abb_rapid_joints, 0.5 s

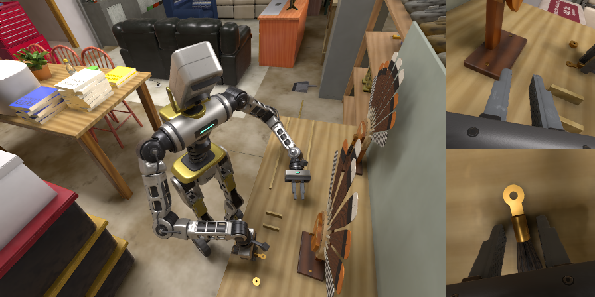R joints 28 23 -48 89 -147 78 10, 459 -109 19, 21 14 -97, 55 -84 0, 36. L joints 1 48 -23 102 -77 26 -65, 464 186 133, 62 -70 -34, -75 -66 0, 22. Torso joints 470. Base. Camera 686 -357 1015, -57 42 -71, 67 73 -10
T_ROB_R: MoveAbsJ [28.4,23.0,-48.1,88.8,-146.8,77.9,9.5], vmax, fine, tool0;
T_ROB_R: g_MoveTo 36.0;
T_ROB_L: MoveAbsJ [0.5,47.6,-22.9,102.1,-77.2,26.2,-65.0], vmax, fine, tool0;
T_ROB_L: g_MoveTo 21.6;
Set_torso [470.0];
Set_base [0.0,0.0,0.0];

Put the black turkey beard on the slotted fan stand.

T_ROB_R: MoveAbsJ [28.3,22.8,-48.3,88.3,-147.0,77.4,9.5], vmax, fine, tool0;
T_ROB_R: g_MoveTo 0.0;
Set_base [0.1,-0.1,0.0];
